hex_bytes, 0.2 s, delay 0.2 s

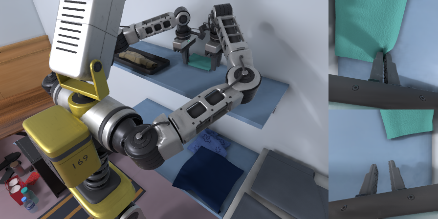R 203 377 753, 7 98 16, 64 -17 75, 22. L 96 417 891, 14 98 11, -63 17 -76, 4. Base. Camera 873, -2 63 78, 100 3 0

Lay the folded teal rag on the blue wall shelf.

8C589384E7E37FE819CCC7FF7F97F28048677EEF17800800800
